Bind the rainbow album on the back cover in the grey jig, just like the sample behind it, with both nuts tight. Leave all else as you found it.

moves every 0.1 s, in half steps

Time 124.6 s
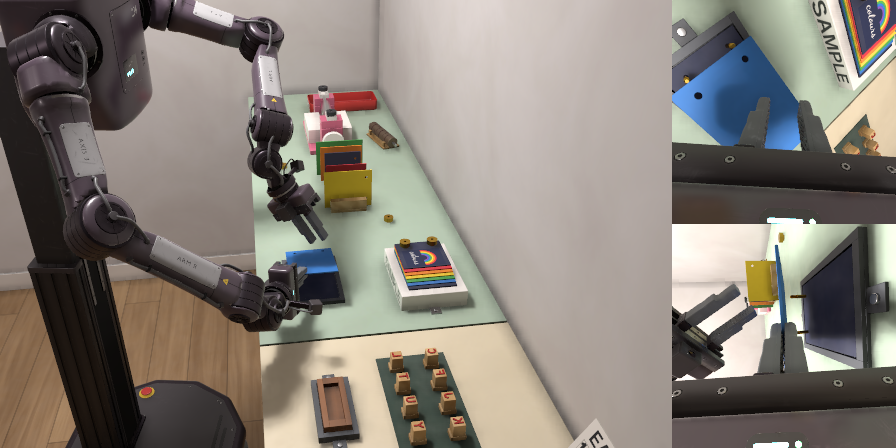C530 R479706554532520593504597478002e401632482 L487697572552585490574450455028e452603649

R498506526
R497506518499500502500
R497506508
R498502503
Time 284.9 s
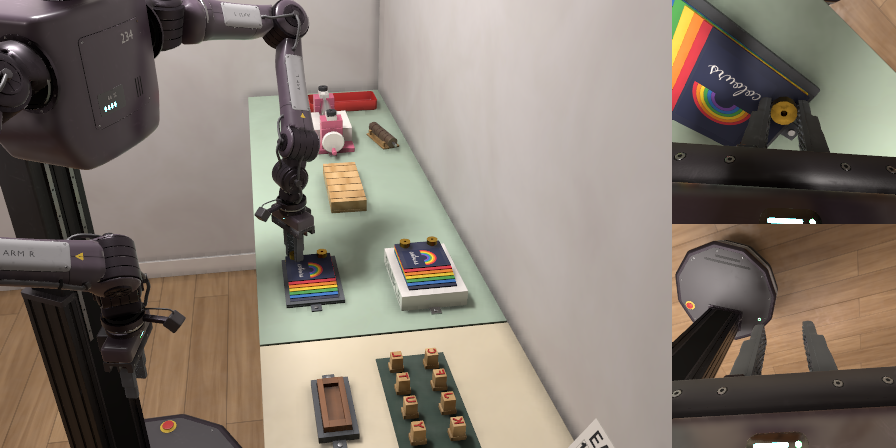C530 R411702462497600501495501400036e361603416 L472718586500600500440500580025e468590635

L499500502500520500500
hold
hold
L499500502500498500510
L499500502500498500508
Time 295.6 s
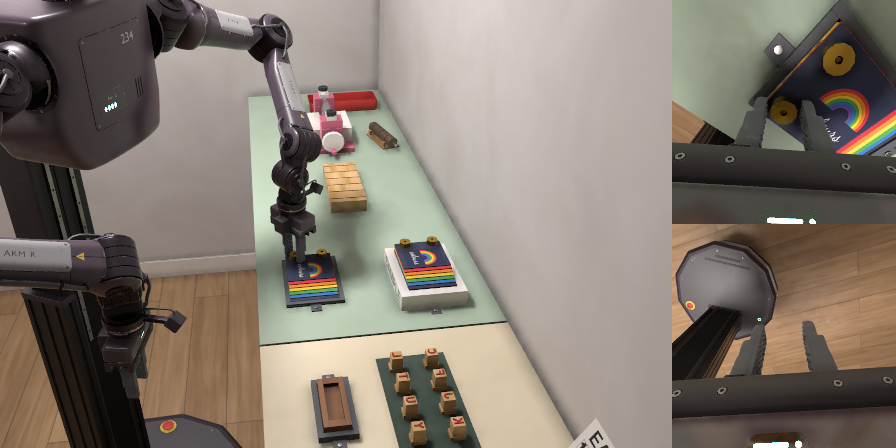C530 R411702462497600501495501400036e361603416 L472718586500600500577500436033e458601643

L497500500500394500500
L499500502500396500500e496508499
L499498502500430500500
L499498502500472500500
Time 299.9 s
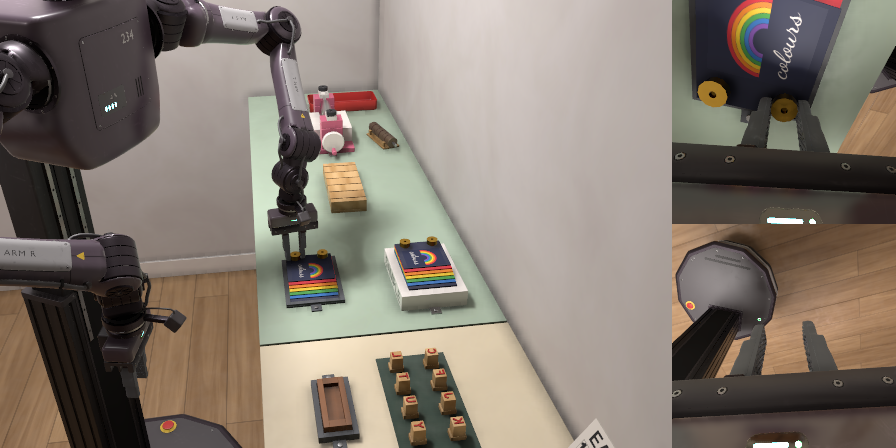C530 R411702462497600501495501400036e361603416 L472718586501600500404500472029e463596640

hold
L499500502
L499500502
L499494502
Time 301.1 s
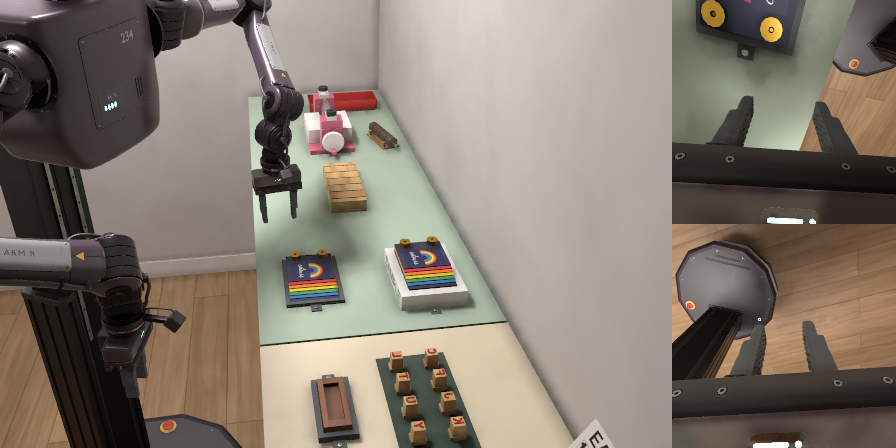C530 R411702462497600501495501400036e361603416 L461697602501600500404501473060e442582659

L465464549
L478478529
L490490513
hold
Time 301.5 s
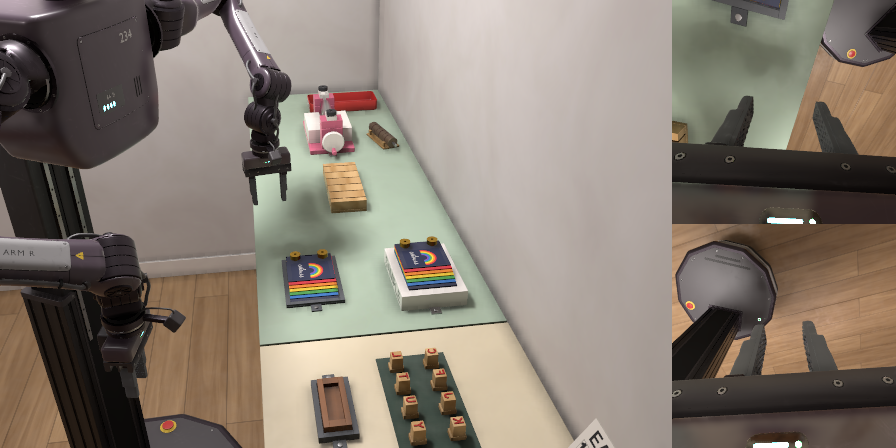C530 R411702462497600501495501400036e361603416 L456692609501600500404501473060e429577664

hold
hold
hold
hold
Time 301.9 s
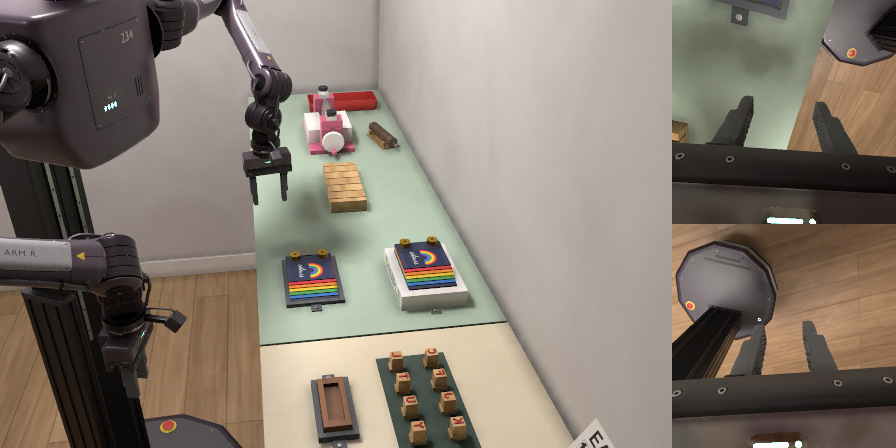C530 R411702462497600501495501400036e361603416 L456692609501600500404500473060e430577664

L496498502
hold
hold
hold
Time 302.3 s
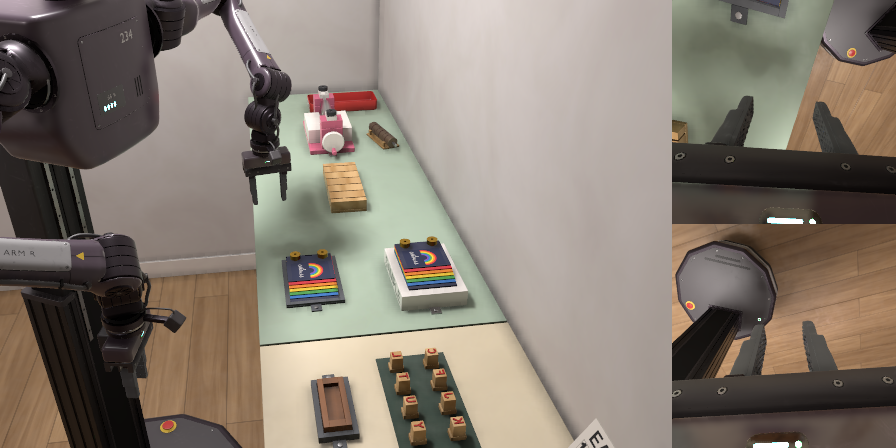C530 R411702462497600501495501400036e361603416 L456692610501600500404501473060e429577664

hold
hold
hold
hold
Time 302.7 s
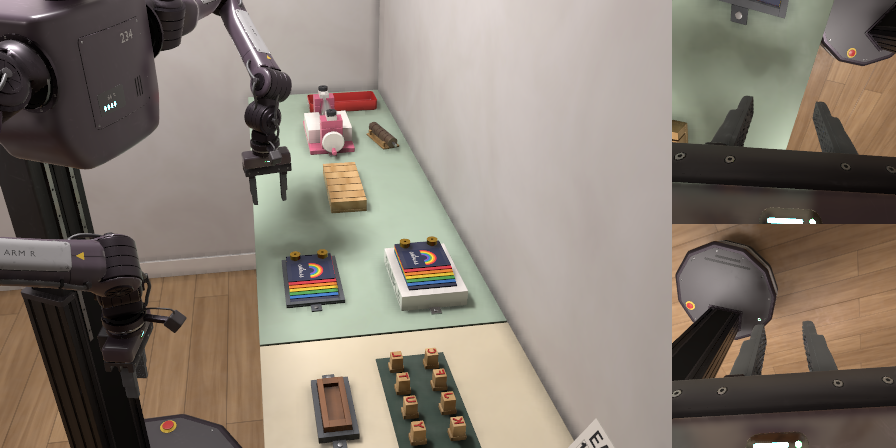C530 R411702462497600501495501400036e361603416 L456692610501600500404501473060e429577664

hold
hold
hold
hold
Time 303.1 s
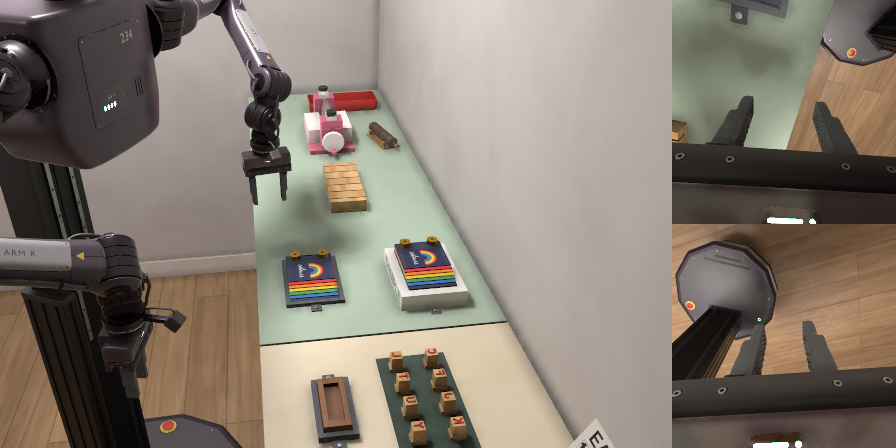C530 R411702462497600501495501400036e361603416 L456692610501600500404501473060e429577664

done
